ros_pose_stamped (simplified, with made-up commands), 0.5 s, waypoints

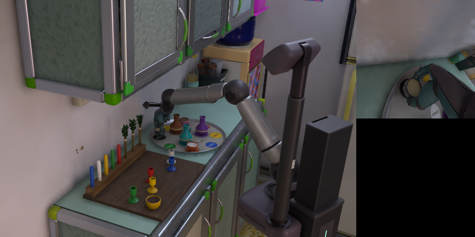R 714 134 48, -1 0 -100, 94 -34 -1, 47, tips 15 14 124, 24 76 125, 7 76 125, -10 42 56, -22 41 51. Base. Camera -867 1236 976, 72 -55 -41, -60 -80 3
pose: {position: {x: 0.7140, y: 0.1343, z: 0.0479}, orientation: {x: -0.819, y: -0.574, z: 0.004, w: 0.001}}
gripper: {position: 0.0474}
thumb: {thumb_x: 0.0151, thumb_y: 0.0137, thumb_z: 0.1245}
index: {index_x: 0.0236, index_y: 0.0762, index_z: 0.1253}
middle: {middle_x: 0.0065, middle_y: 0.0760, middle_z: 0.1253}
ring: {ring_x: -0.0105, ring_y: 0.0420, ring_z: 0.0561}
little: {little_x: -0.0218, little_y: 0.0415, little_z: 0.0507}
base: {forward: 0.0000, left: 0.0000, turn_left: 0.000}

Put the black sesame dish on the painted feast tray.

pose: {position: {x: 0.7201, y: 0.1311, z: 0.0418}, orientation: {x: -0.819, y: -0.574, z: 0.002, w: -0.001}}
gripper: {position: 0.0336}
thumb: {thumb_x: 0.0160, thumb_y: 0.0277, thumb_z: 0.1233}
index: {index_x: 0.0227, index_y: 0.0689, index_z: 0.1241}
middle: {middle_x: 0.0065, middle_y: 0.0697, middle_z: 0.1239}
ring: {ring_x: -0.0107, ring_y: 0.0422, ring_z: 0.0558}
little: {little_x: -0.0214, little_y: 0.0415, little_z: 0.0506}
base: {forward: 0.0007, left: -0.0002, turn_left: 0.000}
